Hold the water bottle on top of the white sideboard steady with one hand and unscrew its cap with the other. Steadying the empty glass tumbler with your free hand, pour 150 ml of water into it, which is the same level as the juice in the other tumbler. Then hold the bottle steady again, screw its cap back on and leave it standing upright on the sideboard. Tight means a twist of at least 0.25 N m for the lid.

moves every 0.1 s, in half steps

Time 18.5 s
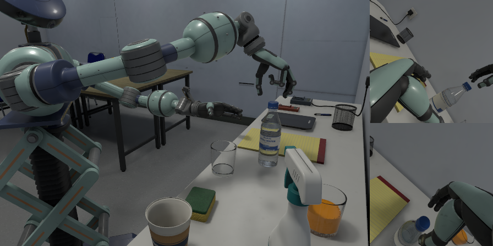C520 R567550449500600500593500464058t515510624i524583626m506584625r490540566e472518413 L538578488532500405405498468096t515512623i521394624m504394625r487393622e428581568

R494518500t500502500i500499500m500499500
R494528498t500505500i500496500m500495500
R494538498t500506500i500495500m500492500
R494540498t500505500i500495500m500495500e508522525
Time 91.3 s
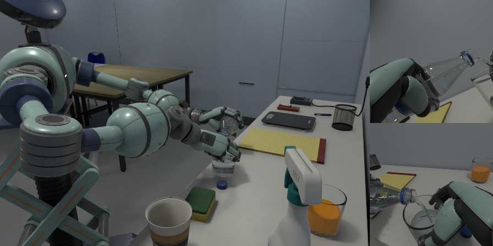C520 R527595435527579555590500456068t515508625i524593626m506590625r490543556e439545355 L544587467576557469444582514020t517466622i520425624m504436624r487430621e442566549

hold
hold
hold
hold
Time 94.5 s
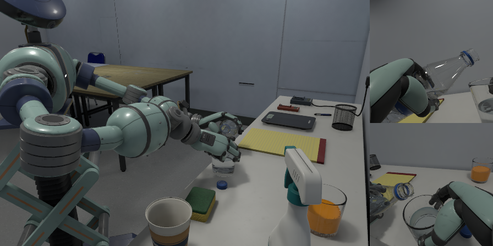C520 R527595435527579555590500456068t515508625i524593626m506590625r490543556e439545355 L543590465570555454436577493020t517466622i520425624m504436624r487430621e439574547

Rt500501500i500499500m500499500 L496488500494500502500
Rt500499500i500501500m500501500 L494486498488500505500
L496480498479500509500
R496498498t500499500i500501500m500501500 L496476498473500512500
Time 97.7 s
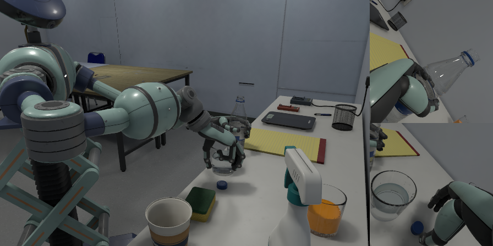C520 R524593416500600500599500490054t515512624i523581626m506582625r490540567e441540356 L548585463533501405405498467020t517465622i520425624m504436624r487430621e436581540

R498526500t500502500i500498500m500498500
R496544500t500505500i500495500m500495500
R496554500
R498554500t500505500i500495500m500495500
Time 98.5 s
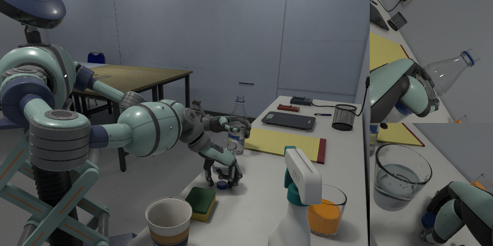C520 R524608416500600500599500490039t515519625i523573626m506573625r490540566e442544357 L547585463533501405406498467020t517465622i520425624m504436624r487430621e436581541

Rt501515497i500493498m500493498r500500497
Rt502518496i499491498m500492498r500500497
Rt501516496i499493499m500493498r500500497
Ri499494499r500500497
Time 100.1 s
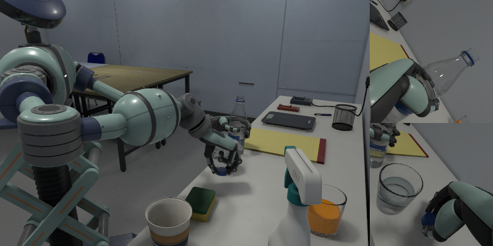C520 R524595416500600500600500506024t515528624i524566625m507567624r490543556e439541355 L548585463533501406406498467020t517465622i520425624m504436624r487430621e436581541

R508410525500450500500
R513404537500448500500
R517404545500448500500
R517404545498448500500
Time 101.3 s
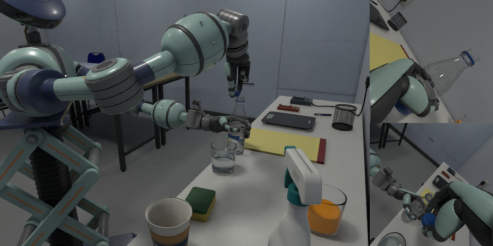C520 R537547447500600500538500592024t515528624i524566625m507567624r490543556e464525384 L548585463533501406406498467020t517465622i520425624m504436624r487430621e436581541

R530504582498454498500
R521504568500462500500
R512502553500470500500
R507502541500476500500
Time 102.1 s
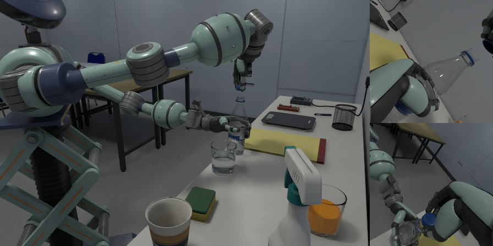C520 R546548468499600500499500600024t515528624i524566625m507567624r490543556e474521421 L548585463533501406406498467020t517465622i520425624m504436624r487430621e436581541

R484502497
hold
hold
hold
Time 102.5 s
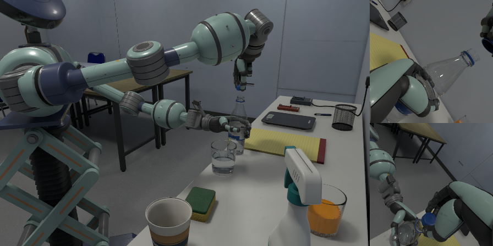C520 R546548468499600499499501600024t515528624i524566625m507567624r490543556e474520422 L548585463533501406406498467020t517465622i520425624m504436624r487430621e436581541

Lt500482495
R480502497
hold
R482502499
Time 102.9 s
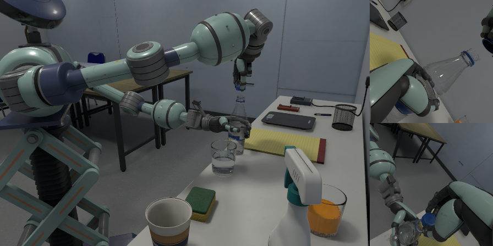C520 R546548468499600499499501600024t515528624i524566625m507567624r490543556e474520421 L548585463533501405406498467020t517466622i520424624m504436624r487430621e436581541

Rt502514497i498491498
hold
hold
R482506497
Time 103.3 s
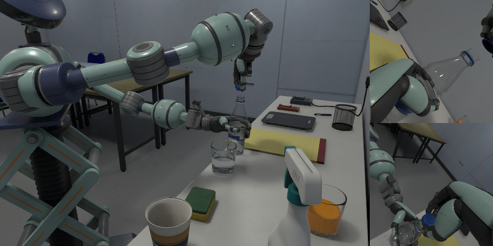C520 R546548468499600499499501600024t516527624i523565625m507566624r490543556e474520422 L548585463533501405406498467020t517466622i520424624m504436624r487430621e436581541

R484512499t502516496i499492498
R486520499
R488526501
R486528499
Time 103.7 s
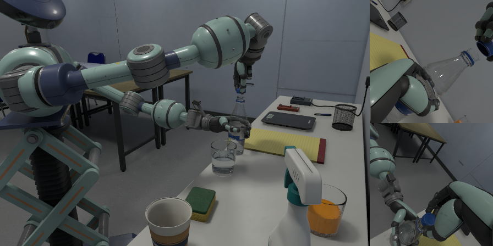C520 R547552468499600499499501600024t516527624i524565625m507566624r490543556e474522421 L548585463533501405406498467020t517466622i520424624m504436624r487430621e436581541

R486526499
R486520499
R486516499
R484512499
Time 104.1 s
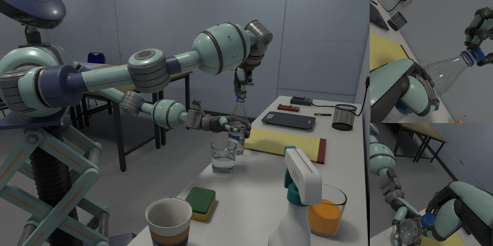C520 R547556468499600499499501600024t516527624i524566625m507566624r490543556e474525420 L548585463533501406406498467020t517465622i520424624m504436624r487430621e436581541

R486510497502502498500
R488506497500514498500
R492504497500528498500e501506482
R494502498500542500500
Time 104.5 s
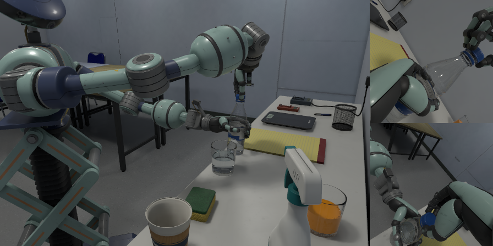C520 R547557469500600500509500600024t516527624i524565625m507566624r490543556e474527413 L547585463533501406406498467020t517465622i520424624m504436624r487430621e436581541

R496500498502558500500
R498500498502570500500t501516496m500494499
R498500498502578500500
R496500500500580500500
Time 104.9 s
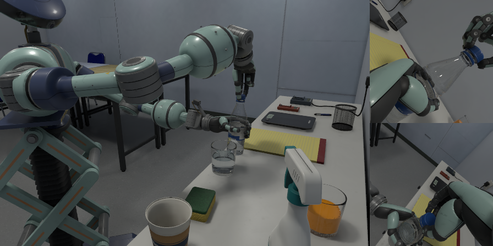C520 R547557468500600500553500585024t515527624i524565625m507566625r490543556e471526399 L547585463533501405406498467020t517465622i520424624m504436624r487430621e436581541

R496500500500582500500e496476498
R496500502502582500500
R496500502502582500500
R496500500502586502500
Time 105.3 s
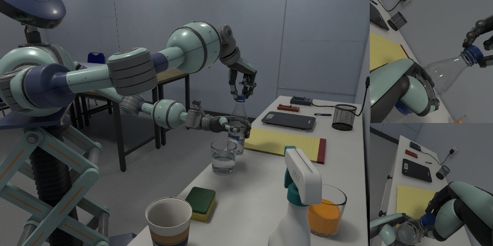C520 R547557468500600500591500541024t514527624i524565625m507567625r490543556e469521396 L547585463533501405405498467020t517465622i520424624m504436624r487430621e436581541

R496502502502592502500t503515496m499492497e515476565
R498502504502598502500
R496502502500606502500 Lt500481493r501502500
R496504502500610502500
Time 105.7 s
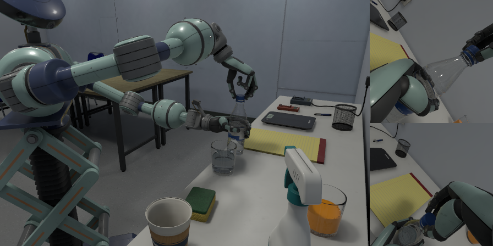C520 R547557468500600500596500473024t515527624i524565625m506566625r490543556e471515408 L547585463533501405405498467020t516465622i520424624m504436624r487430621e436581541

R496504502500602500500e515502627
R494504502500588500500
R494504500500564502500
R494504498502540502500
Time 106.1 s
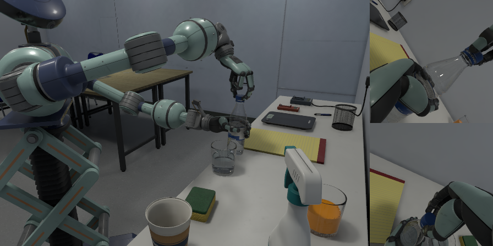C520 R547557469500600500562499422024t515527624i524566625m506566625r490543556e472514427 L547585463533501405406498467019t516465622i520424624m504436624r488429621e436581541

R494504498
R492504497500506500500
hold
hold
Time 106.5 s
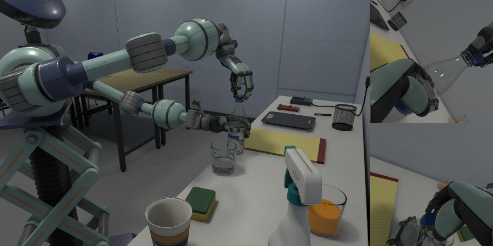C520 R546557468501600500555499417024t515527624i524566625m506566625r490543556e472515430 L547585463533501406406498467019t516465622i521424624m504436624r488429621e436581541

R498502500t502510497i499494498m500495498
R498502500500492502500t501503499i500498499m500499499
R498500500500462500500t500499500i500501500m500501500
R498500498500428500500e500502442
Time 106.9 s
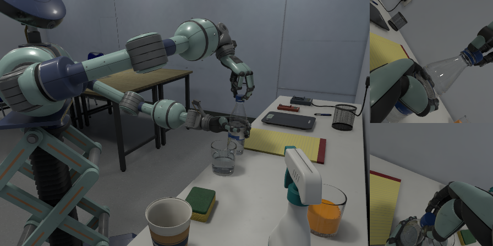C520 R547557469500600499564499423026t516526624i524567625m506567625r490543556e472514427 L547585463533500406406498467019t516465622i520424624m504436624r488429621e436581541

R498500496500408500500t499499500i500501500m500501500
R498498496500402500500i500501500m500501500
R498498500500400498500t499497500i500503500m500504500
R498498500500400498500t499493500i500507500m500507500r500499503e494528439
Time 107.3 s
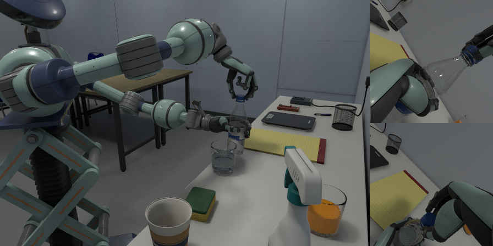C520 R547557469500600499598500481029t516524624i524568625m506569625r490543556e471516407 L548585463533501406406498467019t516465622i520424624m504436624r488429621e436581541

R496498498502404500500r500498506
R498496496502408500500r500497507
R498500496500414498500r500498506
R500500498500416498500r500499504
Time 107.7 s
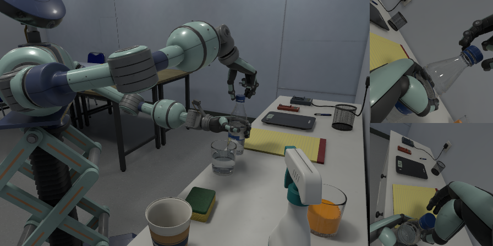C520 R547557468500600500589500546042t515518624i524575625m506575625r490540563e469521396 L547585463533501406406498467019t516465622i520424624m504436624r488429621e436581541

R498500498500420500500r500500503
R498500498500420500500
R496502498500418498500
R494502500500426498500t500503500i499498500m500497500 Lt501482494r500503500
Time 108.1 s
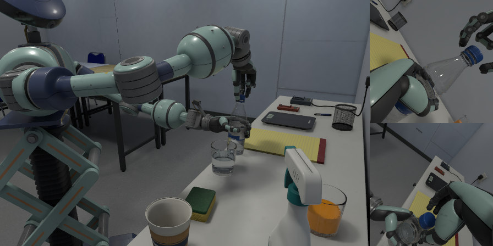C520 R547557468500600500549500587042t515518624i524575625m506575625r490540566e471527400 L547585463533501406406498467019t516465622i520424624m504436624r488429621e436581541

R492502499500444500500t501507500i499497500m500498500
R492502499498456500500t500501500i500499500m501500500
R492502499498462500500t500502500i500499500m500499500
R492502499498462498500t500499500
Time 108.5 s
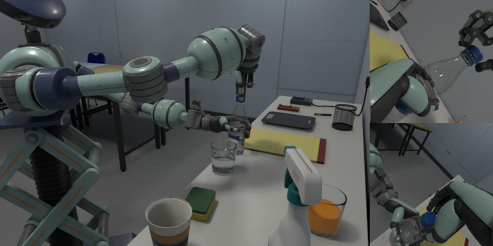C520 R547558468499600500515500599037t515521624i524573625m506574625r490540566e474528410 L548585463533501406406498467019t517465622i520424624m504436624r488429622e436581541

R488502499498466500500t500502500i500498500
R486502499498480500500t500505500i500495500m500496500
Rt500508500i500492500m500492500
Rt500504500i500495500m500491500
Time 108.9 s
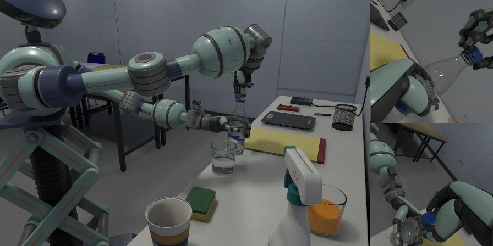C520 R547558469499600500499500600028t515525624i524568625m506569625r490540566e475526418 L548585463533501406406498467019t517465622i520424624m504436624r488430622e436581541

Rt500501500i500499500m500496500
Rt501510498i499495499m500497499
Rt502526492i498488497m500491496r500500498
Rt503530489i498485495m500488494r500500497
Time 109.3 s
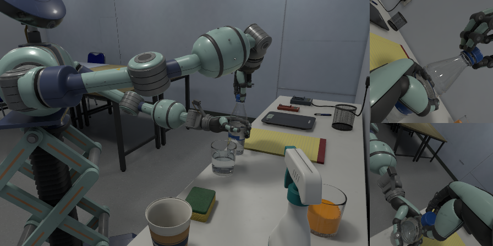C520 R547558469499600499500501600024t515527624i524567626m506566625r490540565e475526418 L548585463533501406406498467019t517465622i520424624m504436624r488430622e436581540

R488500497500504500500i498484495m500487494
R492498497502518500500t502524492i498486496m500489496r500500497
R492496497502532498500i498486496m499488496r500500497
R492496497500538498500
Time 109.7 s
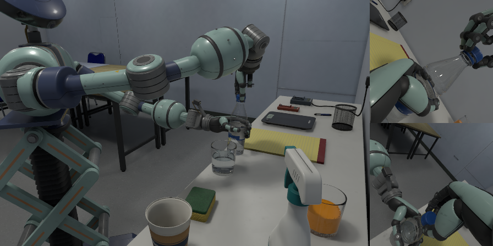C520 R547558469500600500511500599023t515528624i524566625m506566625r490540561e474528412 L548585463533501405405498467019t517465622i520424624m504436624r488430622e436580540

R494496498500544500500r500500497e494500477
R496496500502560500500t503520494i498489497m500491496
R498494500502574498500r500501497
R496494500502582500500m500490496
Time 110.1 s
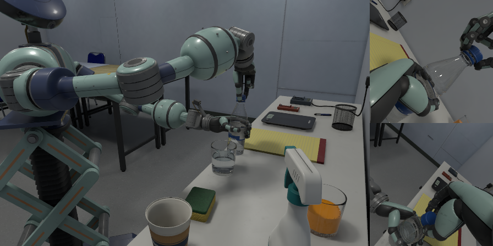C520 R547558468500600499550501587023t515528624i524566626m506566625r490540558e471527400 L548585463532501405405498468019t517465622i520424624m504436624r488430622e436580541

R496494500502584500500t503523492i498487496m500489496
R496494502502582500500t503526491i498486496m500488495r500501499
R496496504502584500500t505537484i497480493m500482492 Lr500504499
R496496502502590500500t506539482i497478492m500481491r500501499
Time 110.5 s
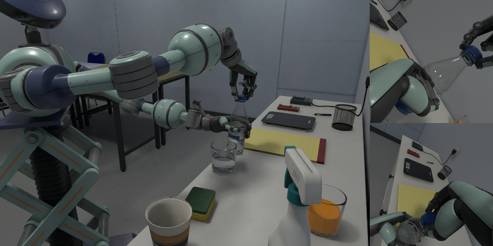C520 R547558468500600499590501543023t514528624i524566626m506566625r490542557e469522396 L548585463532501405405498468019t517465622i520424624m504436624r488430621e436580541

R494496502502592500500t506540481i497477491m499479490r500501499
R494496502502596500500
R496496502502594500500t507540481
R496498500500582500500e517488594
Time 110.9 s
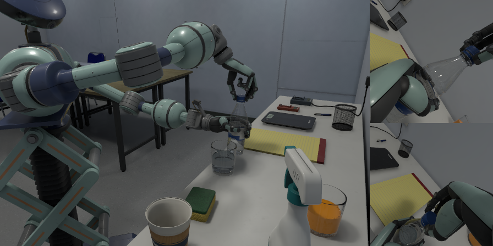C520 R547558468500600500598500478021t513529624i526565625m505566625r490543556e471518406 L548585463533501405405498467019t517465622i520424624m504436624r488430621e436580541

R494498500500568500500
R494498498500554500500
R494498498500542500500
R494498498500524500500t509540481
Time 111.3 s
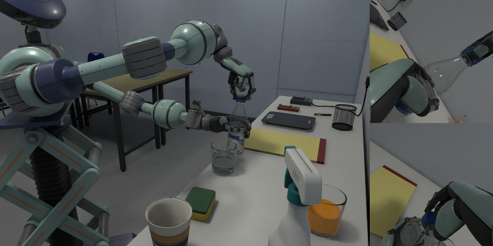C520 R547558468500600500581500441021t512529624i526565625m505566625r490543556e473516418 L548585463532501405405498468019t517465622i521424624m504436624r488430621e436581541

hold
hold
hold
R496498500500510500500t511540481m500478490
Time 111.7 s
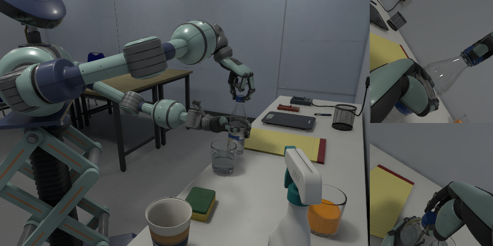C520 R547558468500600500579500438021t512529624i526565625m505566625r490543556e473516418 L547585463532501405405498468019t517465622i521424624m504436624r487430621e436581541

R496498500500522500500
R494498500500526500500
R494498500500522500500
R494498498500514500500t512540480i494477490m502480490
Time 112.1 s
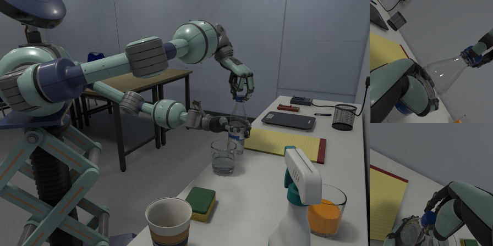C520 R547558469500600500569500427020t512529624i527565625m503565625r490543556e473517423 L547585463532501405405498468019t517465622i521424624m504436624r487430621e436581541

hold
hold
hold
R494498500500512498500
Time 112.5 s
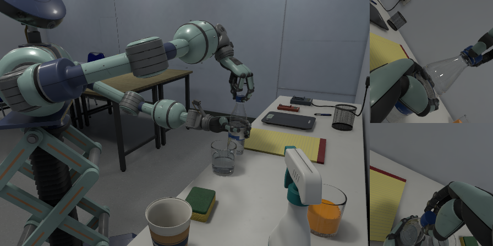C520 R546558468499600500567500426021t513529624i527565625m507565625r490543556e473517424 L547585463532501405405498468019t517465622i521424624m504436624r487430621e436581541

R494498500500524500500
R494498500500528500500t513540480i494476490
R494500500500526500500
hold
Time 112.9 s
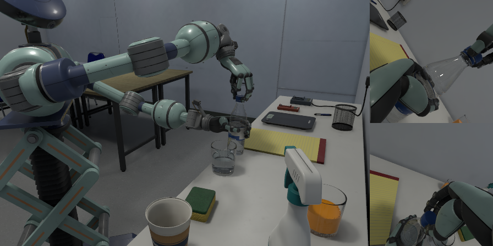C520 R546558469500600500554500416021t512529624i528564625m508566625r490543556e473517430 L547585463532501405405498468019t517465622i521424624m504436624r487430621e436581541

Rt515540480i492475490
hold
hold
Rt516541480
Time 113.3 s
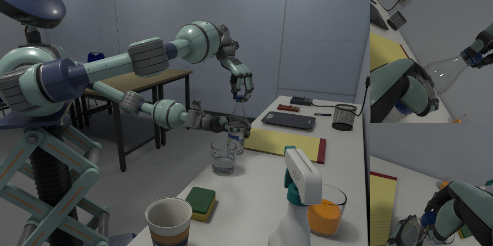C520 R546558469500600500553500415022t513529624i526565626m507566625r490543556e473517430 L547585463532501405405498468019t517465622i521424624m504436624r488430621e436581541

hold
R494500498500504500500
R496500498
R496500498t516541479
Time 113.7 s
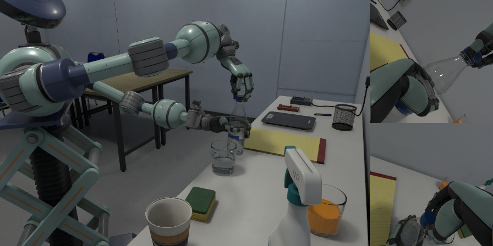C520 R546558468500600500552500415022t514529624i525566626m508565625r490543556e473517431 L547585463532501405405498468019t517465622i520424624m504436624r487430621e436580541

hold
hold
R494500498500512500500
R494500500500520500500
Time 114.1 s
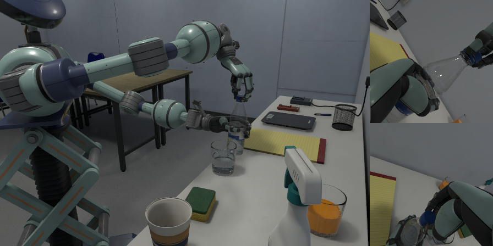C520 R546558468500600500550500413022t515528624i525566626m508565625r490543556e473517431 L547585463532501405405498468019t517465622i520424624m504436624r487430621e436580541

R494500500500516500500
hold
hold
hold
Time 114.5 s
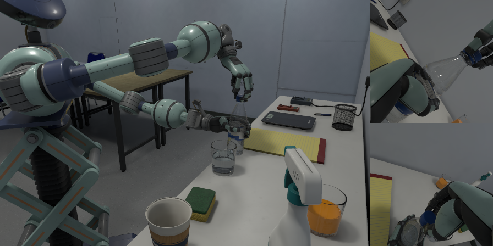C520 R546558468500600500545500411022t515529624i525566626m508565625r490543556e473518434 L547585463532500405405498468019t517465622i520424624m504436624r487431621e436580541

R494500500500496500500t509522493i497486496m498490496
R496500500500488500500t499500500i500499500m500499500
R496500500500478500500t500499500i500501500m500501500e500502504
R498500498500472498500 Lt500486496i500506500m501503499r500502500
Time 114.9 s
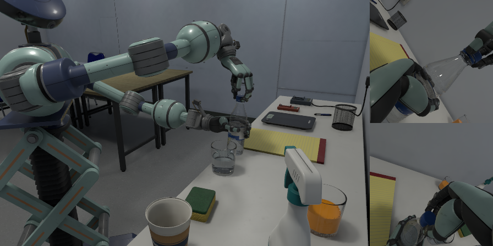C520 R547558469500600500553500415026t514526625i525567626m508566625r490543556e473517430 L547585463532501405405498468019t517465622i520424624m504436624r487431621e436580541

R498498500500470498500t501500500i500501500m500501500 Lt500495499i500502500m500501500r500501500
R498498500500476500500i500501500 L496496500t500501500i500499500m500499500r500499500
R496498500500486500500t501496499i500504499m501504499r500500501 L496494500
R494498500500494500500t500493499i499506499m500509499r500498505 Lm500499500r500499500
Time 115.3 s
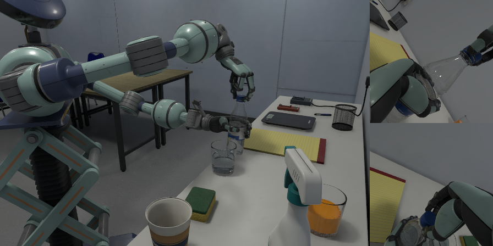C520 R547558469500600500566500425029t515525625i525570626m508568625r490543556e473516425 L548585463533501406406498467025t518469623i520422624m504435625r487429621e436580541

Rt500490499i499508499m499513499r500497506 L496492500t499498499i499500500m500499500r500499500
R494496498t500490500i499509499m498513500r500498506 Lt499499499i500498500m500497500r500497500
R494486498t500491501i499509500m499510501r500500505 Lt499508501i500493501m500490500r500492500
R494476498t500493501i500507500m499506501r500500504 Lt498516501i501488501m500484500r500489500
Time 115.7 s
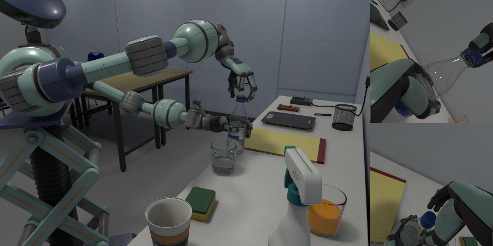C520 R547557469500600500567500426053t515514624i524580625m507583625r490540563e473516425 L548585463533501406406498467032t517472623i520418625m504431625r487426621e436580541

R494462496500496500500m500502500r500500503 Lt498523501i501484500m500484500r500488500
R495454488500490500500t500498500i500502500 L494494500t499521500i501486499m500487500r500489500
R496450472500480500500m500499500 Lt500515500i500490500m500489500r500490500
R497454456500470500500 Lt500510501m500489501r500490500
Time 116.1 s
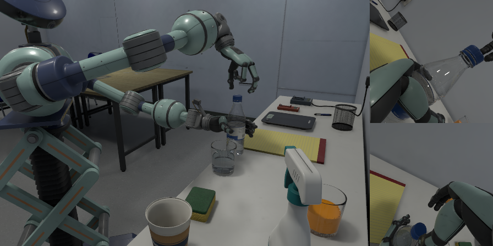C520 R547548466500600500572500431060t515509625i524584625m507585625r490540566e472512422 L548584463533501406406498467074t515496624i521401625m504413625r487411622e436580541

R498458444500464498500 Lt500509500i500496500m500489500r500489500
R498460440500462498500e490492445 Lt500510500i500495499m500489500r500489500
R498462444500464500500 Lt500510499m500489500r500489500
R497468454500470500500 Lt500507499i500497499m500492500
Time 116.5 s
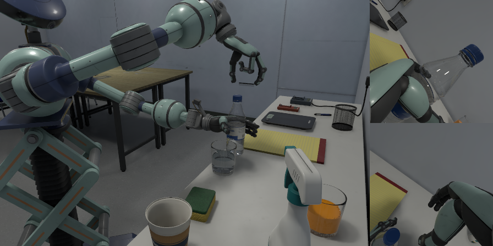C520 R547540455500600500588500452060t515509625i524584625m506584625r490540566e468509406 L548584463533501406406498467096t515509624i521394624m504398625r487397622e436580541

R498482474500482500500 L494494502m500495500r500496500
R497492488
R496498498500498500500 Lt500501500
hold
